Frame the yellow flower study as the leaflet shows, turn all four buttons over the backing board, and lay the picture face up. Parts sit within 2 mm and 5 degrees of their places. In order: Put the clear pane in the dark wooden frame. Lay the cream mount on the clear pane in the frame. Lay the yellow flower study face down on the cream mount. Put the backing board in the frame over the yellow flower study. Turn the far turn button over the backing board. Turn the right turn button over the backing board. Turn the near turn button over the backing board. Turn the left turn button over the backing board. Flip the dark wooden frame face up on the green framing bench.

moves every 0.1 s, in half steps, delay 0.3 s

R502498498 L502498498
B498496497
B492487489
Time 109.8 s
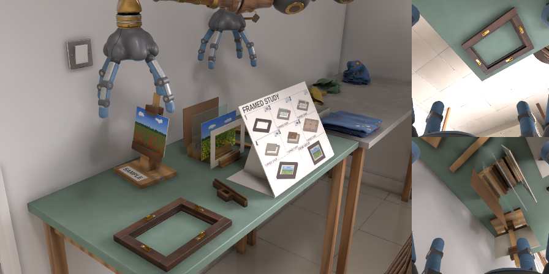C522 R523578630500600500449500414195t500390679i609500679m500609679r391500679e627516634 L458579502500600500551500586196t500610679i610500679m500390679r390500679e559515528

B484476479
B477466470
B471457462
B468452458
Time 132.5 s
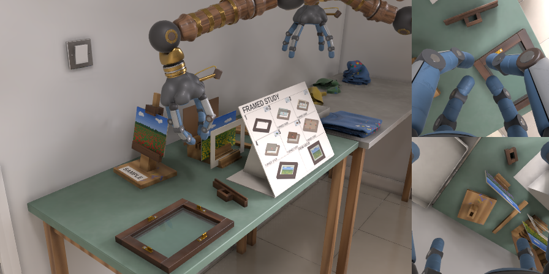C522 R608578675500600500429500430195t500390679i609500679m500609679r391500679e704547669 L497609523527596503587477457031t500524679i525500679m500474679r474500679e566515567

L534466575497428503500t500495497i492500496m500508496r509500496e557462541
L535472576497428503500t500502501i503500501m500498501r498500501
L536476578499428503500i506500503
L535480581497428503500i508500504m500494504e575474538
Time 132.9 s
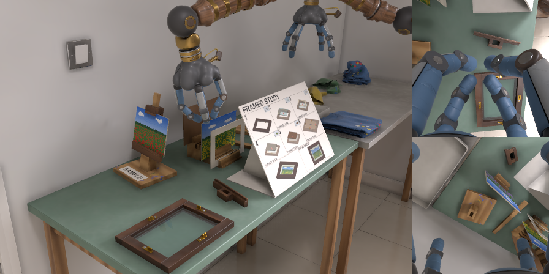C522 R608578675500600500429500430195t500390679i609500679m500609679r391500679e704547669 L504601541520597514597478511022t500520677i519500677m500479677r480500677e577506577

L537488582496428502500e584478538
L539496586497428503500e589488534
L538508588497428503500e597496532
L538522588497430503500e594510527
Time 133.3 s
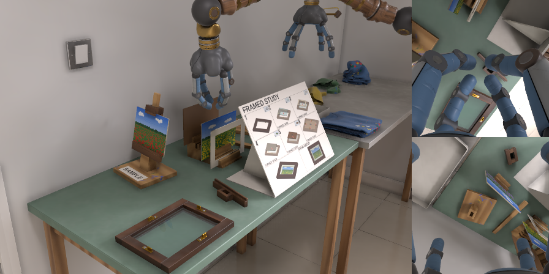C522 R608578675500600500429500430195t500390679i609500679m500609679r391500679e704548670 L511596560508598519576482562026t500523679i522500678m500477678r477500678e594499587

L535530587497432503500e585500520
L536548578497436503500e569508514
L531554572497442503500e557522510
L522548551499456503500
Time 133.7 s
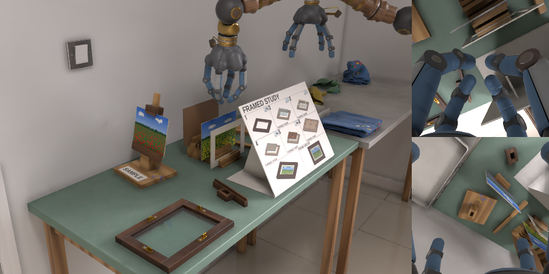C522 R608578675500600500429500430195t500390679i609500679m500609679r391500679e704547670 L519599580495598517533485593027t500523679i523500679m500477679r477500678e616497594

L513532529499474503500
L504516509500488500500
hold
L500498496
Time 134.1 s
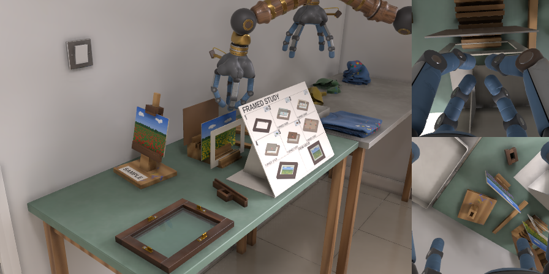C522 R608578675500600500429500430195t500390679i609500679m500609679r391500679e704547669 L525610594487599512495488599027t500523679i523500679m500477679r477500678e629500596

hold
hold
hold
L498500496
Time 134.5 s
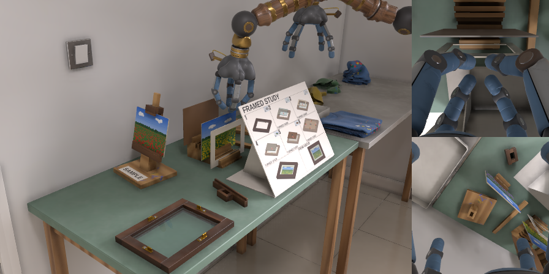C522 R608578675500600500429500430195t500390679i609500679m500609679r391500679e704547669 L525611595487599511492488599027t500523679i523500679m500477679r477500678e630501596

L498500494
L499500494
hold
hold
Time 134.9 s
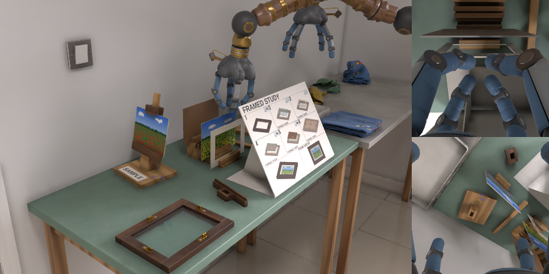C522 R608578675500600500429500430195t500390679i609500679m500609679r391500679e704547669 L525611595487599511492488599027t500523679i523500679m500477679r477500678e630501596

L498514496
L498532496
L498550496501500502500
L499558498e490540498
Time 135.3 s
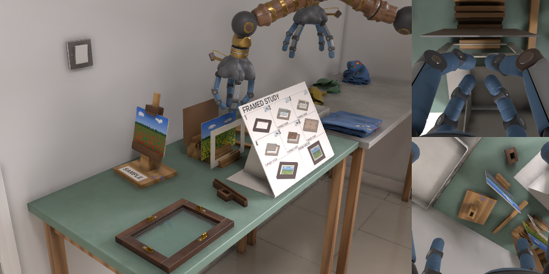C522 R608578675500600500429500430195t500390679i609500679m500609679r391500679e704547669 L525612594487599511492488599027t500523679i523500679m500477679r477500678e630501596

L501552497e488536497
L501540497t500497500i498500500m500503500r501500501e488530497
L500526496t500495500i495500500m500505500r503500501e492524497
L501518497500500500500m500505500r504500500e490516498
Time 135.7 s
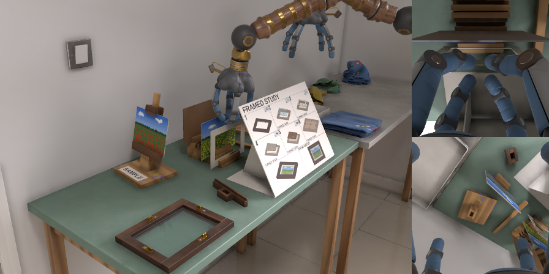C522 R608578675500600500429500430195t500390679i609500679m500609679r391500679e704547669 L525623594487598511492488599027t500523679i523500679m500477679r477500678e629508596

L500506500497500497500t500495500i495500500m500506500r505500500
L497500499494500492500t500495500i495500500m500506500r506500500
L496498500490500487500t500495500i495500500m500506500
L496500500487500484500t500495500i495500500m500506500r506500500
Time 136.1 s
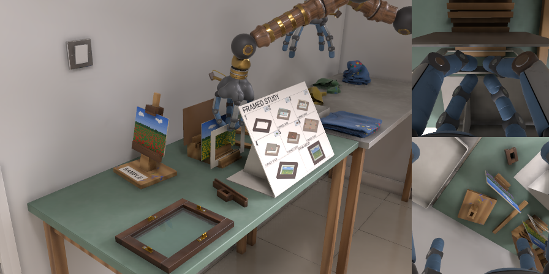C522 R608578675500600500429500430195t500390679i609500679m500609679r391500679e704547669 L525629594487599511493488599018t500518679i519500679m500481679r479500679e627512596

L496498500487500486500t500499500i494500500m500501500r506500500
L497498497492500491500t500501500i499500500m501501499r506501500
Lt500496498i495500497m501507496r505501497
Lt500489494i487499491m501516491r513501491
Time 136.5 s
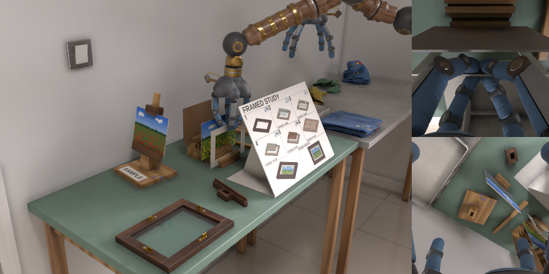C522 R608578675500600500429500430195t500390679i609500679m500609679r391500679e704547669 L524629595497600502492497600008t500513679i514500680m499486680r485499680e622513595

Lt500484491i479499486m500523486r519500486
Lt500484491i478499486m501524486r521501486
L499496498m501523486
L499484498i480499487m501522486
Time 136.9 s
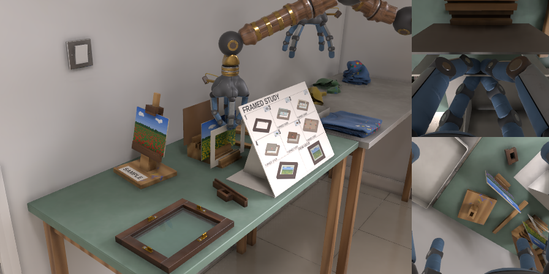C522 R608578675500600500429500430195t500390679i609500679m500609679r391500679e704548669 L524629595500600500492500600005t500512679i512501678m499488679r487500679e620514594

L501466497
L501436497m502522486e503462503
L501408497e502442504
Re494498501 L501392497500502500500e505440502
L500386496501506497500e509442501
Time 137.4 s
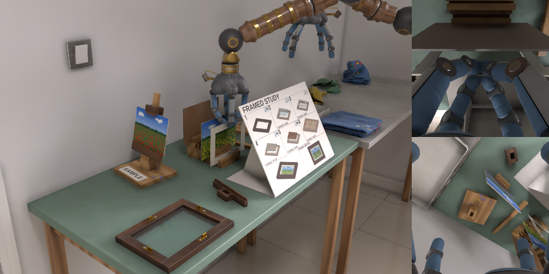C522 R608578675500600500429500430195t500390679i609500679m500609679r391500679e704547669 L524625595500600500492500600003t500511678i510501678m498489679r488499678e621512595

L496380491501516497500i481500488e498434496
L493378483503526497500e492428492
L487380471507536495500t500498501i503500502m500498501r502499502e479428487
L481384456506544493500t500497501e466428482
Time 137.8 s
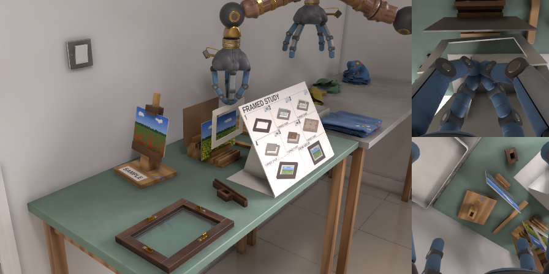C522 R608578675500600500429500430195t500390679i609500679m500609679r391500679e704547669 L524603595500600501494499600000t500509678i510500677m500491678r490501677e624498595

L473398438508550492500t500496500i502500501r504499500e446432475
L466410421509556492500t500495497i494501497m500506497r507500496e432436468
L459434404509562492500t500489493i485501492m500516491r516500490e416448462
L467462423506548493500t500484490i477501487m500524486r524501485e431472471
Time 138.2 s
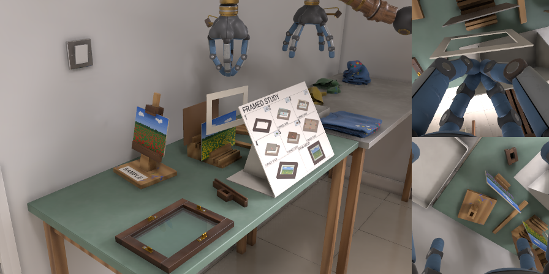C522 R608578675500600500429500430195t500390679i609500679m500609679r391500679e704547669 L522577589503600504520495598004t500511680i513499679m500488679r488500680e621480593

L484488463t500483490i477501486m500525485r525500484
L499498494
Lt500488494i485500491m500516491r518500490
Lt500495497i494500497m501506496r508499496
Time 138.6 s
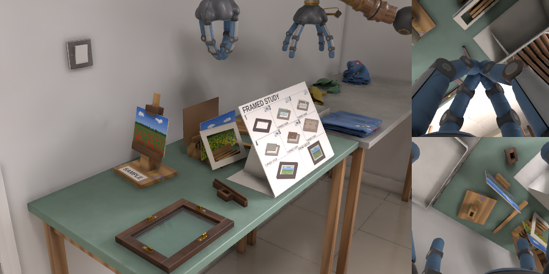C522 R608578675500600500429500430195t500390679i609500679m500609679r391500679e704547669 L515562572510599508557487581000t500509679i511499678m500490679r489500680e607468586

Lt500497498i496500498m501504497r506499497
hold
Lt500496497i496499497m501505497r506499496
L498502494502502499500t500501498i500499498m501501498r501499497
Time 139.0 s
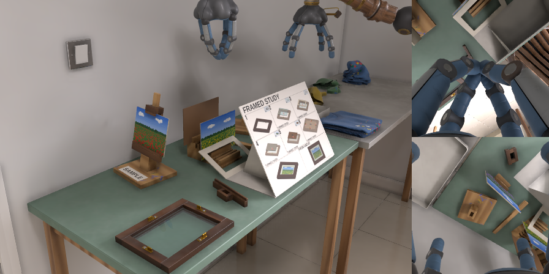C522 R608578675500600500429500430195t500390679i609500679m500609679r391500679e704547669 L515562572511599508558487581000t500509680i511499679m500490679r489500680e607468586

L494508492504504500500t500511499i509500499m501491499r491499498
L488532488511508504500t500521502i516500500m501484500r484499500
L485562485518516507500t500516501i515500501m501484501r484499501
L483588481527524508500t500508500m500489501r489500501e443522483
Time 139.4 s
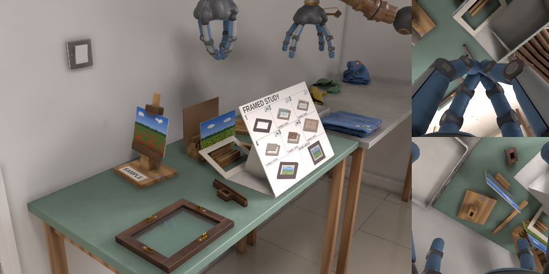C522 R608578675500600500429500430195t500390679i609500679m500609679r391500679e704547669 L514562571511599508558487580003t500511679i513499679m500488679r488499680e606468585

L481604480537532510500e424526474
L482612479542536512500i501500500e410542469
L483614481543538514500r500501500e404558463
L485614480546538515500e394574452
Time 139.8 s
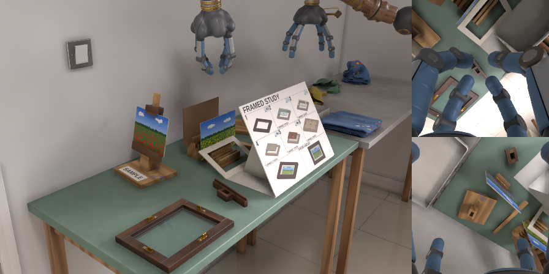C522 R608578675500600500429500430195t500390679i609500679m500609679r391500679e704547669 L511575569509598520568479570036t500528680i527499679m501473679r473499679e599471584

L486614482548540514500i499501500m499501500r501501500e386594438
L484616483548540514500e390610427
L485616485548538514500e396624416
L487616484546538515500e410636406
